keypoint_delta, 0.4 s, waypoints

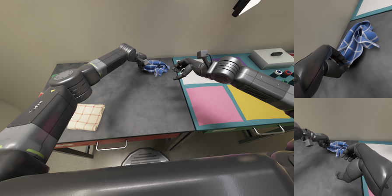R 143 399 409, -64 76 10, 9 -5 99, 46, tips 15 16 124, 21 78 125, 4 78 125, -13 78 122, -28 80 110. L -37 527 596, -3 99 11, -55 7 -83, 0, tips 17 -43 122, 22 -59 125, 4 -58 125, -13 -53 122, -27 -55 109. Base. Head -5 56. Camera 1412, 0 84 55, 100 0 0

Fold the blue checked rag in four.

R500500500500501496501501505t500500500i500500500m500500500r500500500l500500500 L500474494503500503498501495t500491497i499509497m501503498r500501500l500500500 B500500500 E501500
